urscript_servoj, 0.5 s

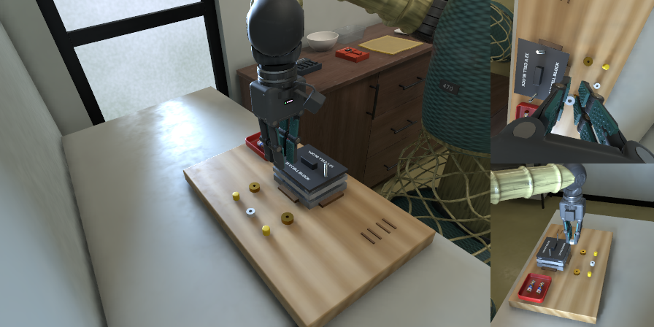R joints 118 10 70 80 -61 -82 -38, 782 139 155, 1 0 -100, 98 19 1, 17. Torso joints 478. Camera 982 591 504, -22 -77 -60, -93 35 -11
servoj([2.0521, 0.1661, 1.2298, 1.3908, -1.0661, -1.4261, -0.6579])
rq_move(216)
set_torso([0.478])

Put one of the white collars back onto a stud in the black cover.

servoj([2.1096, 0.2728, 1.2323, 1.6066, -1.0573, -1.3972, -0.5654])
rq_move(229)
